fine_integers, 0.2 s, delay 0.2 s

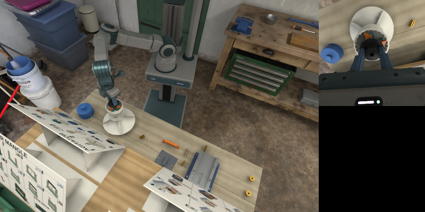R 559 -179 220, 0 0 -100, 46 89 0, 31. Camera 1052 181 956, -57 -13 -81, -24 97 2
55863,-17926,22036,7458,30502,21,3072

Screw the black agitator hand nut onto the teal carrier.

55878,-17947,21746,7463,30502,21,0
